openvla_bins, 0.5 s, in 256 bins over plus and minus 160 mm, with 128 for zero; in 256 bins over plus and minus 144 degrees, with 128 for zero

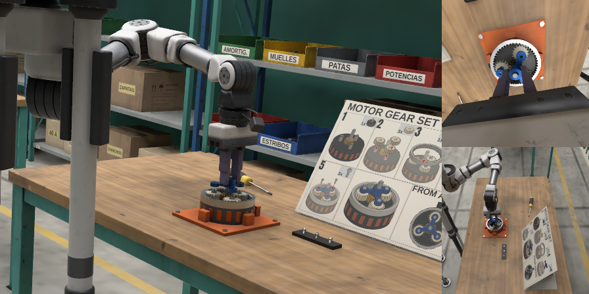R 20 68 1603, -7 98 19, -69 9 -72, 24. Base. Camera 464, 9 -98 -19

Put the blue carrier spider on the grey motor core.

127 138 130 128 128 128 1 128 128 128
